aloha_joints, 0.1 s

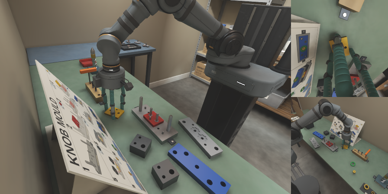R joints -2 27 55 82 -13 51 -9, 615 -179 835, 0 0 -100, -49 -87 0, 65. Torso joints 762. Base. Camera 833 315 1266, -52 -66 -55, -81 58 7
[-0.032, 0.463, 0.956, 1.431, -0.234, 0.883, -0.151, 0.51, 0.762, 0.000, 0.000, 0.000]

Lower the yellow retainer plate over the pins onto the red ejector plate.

[-0.033, 0.465, 0.921, 1.443, -0.242, 0.910, -0.143, 0.43, 0.762, 0.000, 0.000, 0.000]
